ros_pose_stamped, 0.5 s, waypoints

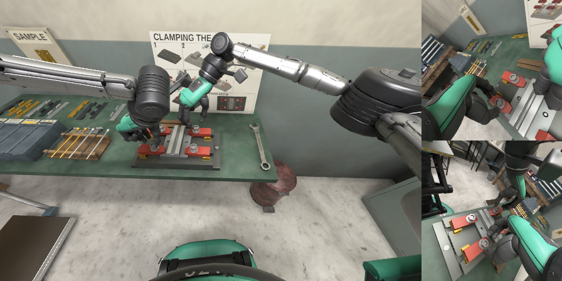R 499 6 108, 0 0 -100, -43 90 0, 26, tips 15 26 124, 24 67 125, 6 67 125, -10 40 66, -22 39 60. L 428 140 108, 0 0 -100, -58 -82 0, 26, tips 15 -26 124, 23 -67 126, 7 -67 126, -10 -40 66, -22 -39 60. Base. Camera 143 -8 427, 64 -7 -76, -9 -100 1
right_pose: {position: {x: 0.4992, y: 0.0061, z: 0.1075}, orientation: {x: -0.221, y: 0.975, z: 0.001, w: 0.001}}
right_gripper: {position: 0.0261}
right_thumb: {thumb_x: 0.0147, thumb_y: 0.0261, thumb_z: 0.1241}
right_index: {index_x: 0.0240, index_y: 0.0670, index_z: 0.1254}
right_middle: {middle_x: 0.0063, middle_y: 0.0673, middle_z: 0.1251}
right_ring: {ring_x: -0.0098, ring_y: 0.0404, ring_z: 0.0660}
right_little: {little_x: -0.0217, little_y: 0.0392, little_z: 0.0595}
left_pose: {position: {x: 0.4282, y: 0.1403, z: 0.1079}, orientation: {x: -0.953, y: 0.302, z: 0.001, w: 0.001}}
left_gripper: {position: 0.0262}
left_thumb: {thumb_x: 0.0150, thumb_y: -0.0260, thumb_z: 0.1239}
left_index: {index_x: 0.0234, index_y: -0.0673, index_z: 0.1257}
left_middle: {middle_x: 0.0066, middle_y: -0.0671, middle_z: 0.1255}
left_ring: {ring_x: -0.0097, ring_y: -0.0401, ring_z: 0.0656}
left_little: {little_x: -0.0217, little_y: -0.0389, little_z: 0.0600}
base: {forward: 0.0000, left: 0.0000, turn_left: 0.000}

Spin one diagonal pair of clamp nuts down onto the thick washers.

right_pose: {position: {x: 0.4982, y: 0.0058, z: 0.0865}, orientation: {x: -0.220, y: 0.976, z: 0.000, w: 0.001}}
right_gripper: {position: 0.0265}
right_thumb: {thumb_x: 0.0147, thumb_y: 0.0259, thumb_z: 0.1241}
right_index: {index_x: 0.0240, index_y: 0.0672, index_z: 0.1254}
right_middle: {middle_x: 0.0060, middle_y: 0.0678, middle_z: 0.1251}
right_ring: {ring_x: -0.0098, ring_y: 0.0405, ring_z: 0.0653}
right_little: {little_x: -0.0215, little_y: 0.0392, little_z: 0.0596}
left_pose: {position: {x: 0.4286, y: 0.1418, z: 0.0862}, orientation: {x: -0.953, y: 0.302, z: 0.001, w: 0.001}}
left_gripper: {position: 0.0266}
left_thumb: {thumb_x: 0.0148, thumb_y: -0.0260, thumb_z: 0.1239}
left_index: {index_x: 0.0234, index_y: -0.0675, index_z: 0.1257}
left_middle: {middle_x: 0.0066, middle_y: -0.0672, middle_z: 0.1256}
left_little: {little_x: -0.0212, little_y: -0.0392, little_z: 0.0593}
base: {forward: 0.0000, left: 0.0001, turn_left: 0.000}
